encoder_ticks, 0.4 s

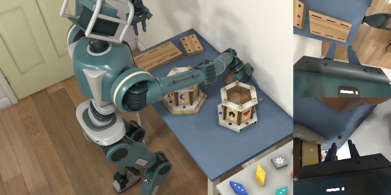R joints 82 9 -120 43 -117 80 118, 640 -282 50, 22 -69 -69, 95 31 0, 36. L joints 116 65 -104 128 -76 92 -29, 342 249 243, 0 1 -100, -100 2 0, 36. Torso joints 406. Base. Camera -323 -1111 1413, 28 61 -74, 84 -53 -12
2978,2155,679,2538,719,2960,3396,36,3362,2791,870,3509,1186,3091,1718,36,406,0,0,2048

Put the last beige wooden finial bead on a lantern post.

2952,2178,662,2522,695,2913,3388,36,3362,2791,870,3509,1186,3091,1718,36,406,0,0,2048
